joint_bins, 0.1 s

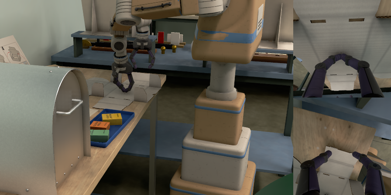R joints 94 16 -119 78 -68 5 -46, 441 -232 63, 2 -10 -99, -95 -31 1, 55, tips 0 -36 146, 0 35 146. L joints 82 0 -114 64 -49 8 -19, 429 23 18, 2 -28 -96, 100 5 0, 0, tips 0 3 144, 0 -7 145. Torso joints 538. Base. Camera -248 1589 580, 32 -89 -33, -94 -35 2

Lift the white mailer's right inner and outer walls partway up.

124 130 129 124 129 126 136 110 128 128 128 128 128 128 128 128 128 128 128 128 128 1 128 128 128 128 128 128 128 128 128 128
